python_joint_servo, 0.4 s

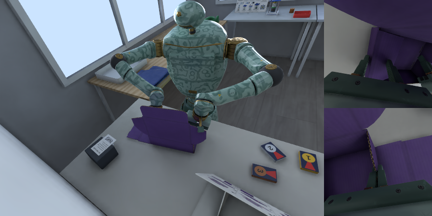R joints 115 26 -126 111 72 -68 118, 560 -115 806, 50 1 -86, 3 -100 0, 2. L joints 105 33 -100 94 121 -81 83, 549 104 853, 1 -25 -97, 3 -97 25, 47. Torso joints 220. Base. Camera 1076 255 1508, -66 -38 -65, -37 91 -15
right.servo_j([2.009, 0.446, -2.197, 1.929, 1.259, -1.179, 2.060])
right.gripper.move(0.002)
left.servo_j([1.834, 0.577, -1.744, 1.632, 2.105, -1.406, 1.450])
left.gripper.move(0.047)
torso.move(0.220)
base.move(0.000, 0.000, 0.000)

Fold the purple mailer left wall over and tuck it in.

right.servo_j([2.000, 0.438, -2.201, 1.918, 1.261, -1.179, 2.060])
right.gripper.move(0.000)
left.servo_j([1.911, 0.373, -1.892, 1.529, 2.137, -1.603, 1.637])
left.gripper.move(0.040)
base.move(0.000, 0.000, -0.001)
